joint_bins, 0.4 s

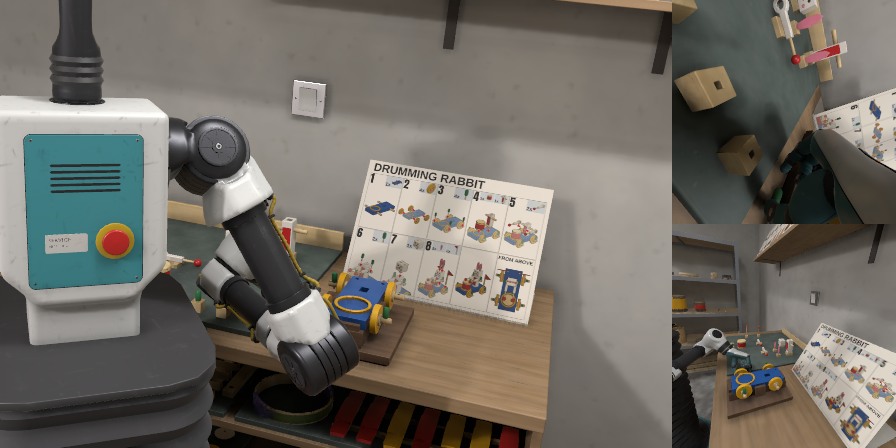R joints -27 26 129 -24 -88 33, 247 -429 15, -27 -46 -85, 87 -49 0, 21, tips 17 21 124, 15 72 126, 7 43 74, -10 40 66, -22 39 60. Torso joints 343. Base. Camera -1039 92 690, 86 -40 -32, -39 -92 9

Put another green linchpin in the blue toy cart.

137 138 120 139 127 131 55 127 128 129 128 128 128 128 128 128 128 128 128 128 128 128 128 128 128 128
